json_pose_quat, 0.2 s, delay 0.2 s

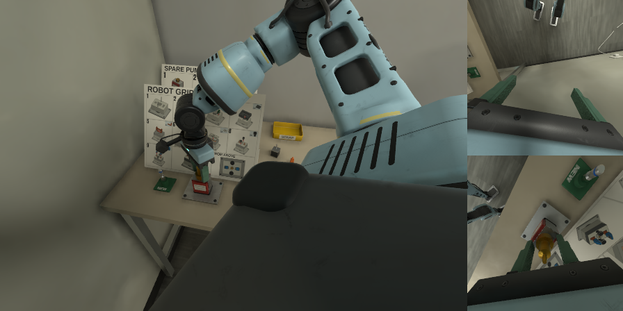R 455 -346 92, 0 0 -100, 94 -33 0, 45. L 424 85 295, 0 0 -100, 0 100 0, 110. Base. Head -56 42. Camera 146 -69 530, 41 -61 -67, -83 -56 0
{"right": {"position": [0.455, -0.346, 0.092], "rotation": [0.002, 0.816, 0.578, 0.001], "gripper": 0.045}, "left": {"position": [0.424, 0.085, 0.295], "rotation": [0.000, 0.000, 1.000, 0.000], "gripper": 0.110}, "base": [0.000, 0.000, 0.000], "head": [-0.979, 0.739]}

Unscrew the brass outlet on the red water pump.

{"right": {"position": [0.454, -0.346, 0.092], "rotation": [0.001, 0.638, 0.770, 0.001], "gripper": 0.027}}
